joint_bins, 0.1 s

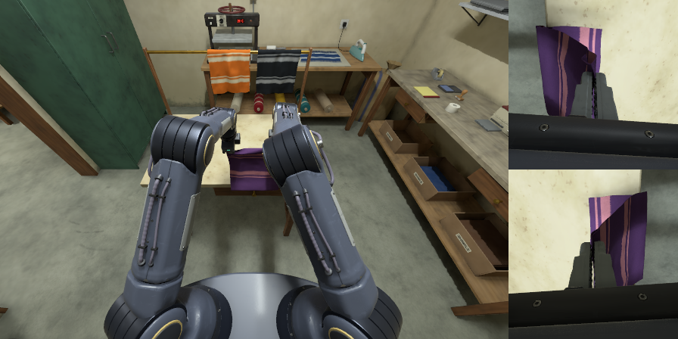R joints -40 64 -56 67 32 53 -97, 655 -101 1028, 30 -1 -95, -95 1 -30, 3. L joints -31 57 -34 68 7 46 -83, 655 101 1011, 31 1 -95, 95 0 31, 3. Torso joints 589. Base. Head 0 50. Camera 51 0 1599, 64 0 -77, 0 -100 0

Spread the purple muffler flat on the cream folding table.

134 133 130 118 128 133 130 13 132 135 129 117 130 134 127 11 128 128 128 128 128 128
